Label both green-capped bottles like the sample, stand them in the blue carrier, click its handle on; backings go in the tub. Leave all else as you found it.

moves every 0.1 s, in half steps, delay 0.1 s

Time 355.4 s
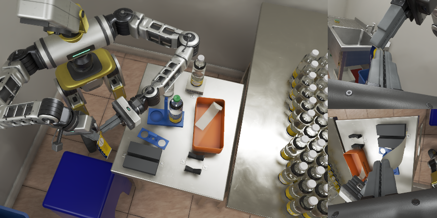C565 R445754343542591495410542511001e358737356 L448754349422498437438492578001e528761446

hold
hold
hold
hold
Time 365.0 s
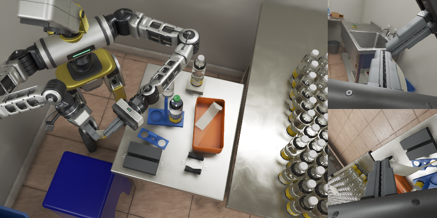C565 R446754342547579461438561550001e351733359 L452754345432500427427500568002e528758446

L508500499500498500500
hold
hold
L506502497
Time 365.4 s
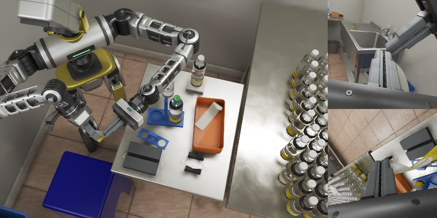C565 R446754342547579461438561550001e351733359 L452754345431500427427500569002e528758446

hold
hold
hold
hold
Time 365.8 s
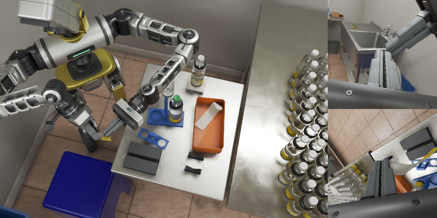C565 R445754342547579461438561550001e351733359 L452754345431500427427500569002e528758446

hold
hold
hold
hold
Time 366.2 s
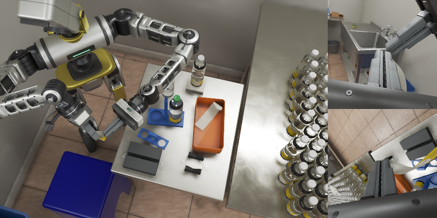C565 R445754342547579461438561550001e351733359 L452754345431500427427500569002e528758446

hold
hold
hold
hold
